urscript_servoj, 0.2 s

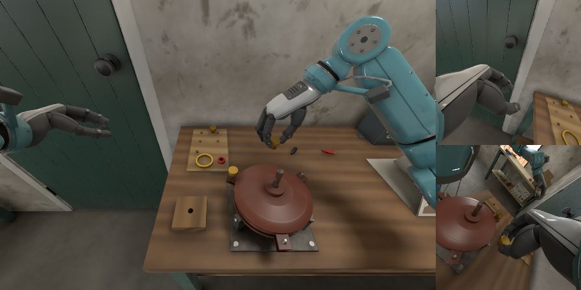R joints 88 33 -41 93 99 -100 -39, 532 -139 150, 1 0 -100, -12 99 0, 17, tips 15 30 124, 24 62 125, 7 62 125. L joints 71 85 -45 135 53 -54 113, 554 277 171, 43 -63 -64, -82 -57 0, 34, tips 15 -22 124, 23 -72 126, 6 -71 126. Torso joints 139. Base. Head 0 43. Camera 231 0 414, 73 0 -68, 0 -100 0
servoj([1.5292, 0.5705, -0.7199, 1.6201, 1.7310, -1.7412, -0.6781]) # right
rq_move(209) # right
set_thumb([0.015, 0.030, 0.124]) # right
set_index([0.024, 0.062, 0.125]) # right
set_middle([0.007, 0.062, 0.125]) # right
servoj([1.2440, 1.4781, -0.7896, 2.3569, 0.9233, -0.9445, 1.9703]) # left
rq_move(164) # left
set_thumb([0.015, -0.022, 0.124]) # left
set_index([0.023, -0.072, 0.126]) # left
set_middle([0.006, -0.071, 0.126]) # left
set_torso([0.139])
set_base([0.000, 0.000, 0.0000])
set_head([-0.0015, 0.7496])

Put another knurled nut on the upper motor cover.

servoj([1.4811, 0.7053, -0.7196, 1.7071, 1.8646, -1.7714, -0.8116]) # right
rq_move(248) # right
set_thumb([0.017, 0.045, 0.120]) # right
set_index([0.023, 0.054, 0.123]) # right
set_middle([0.006, 0.055, 0.122]) # right
servoj([1.2415, 1.4776, -0.7918, 2.3571, 0.9186, -0.9439, 1.9725]) # left
set_torso([0.140])
set_head([-0.0027, 0.7482])
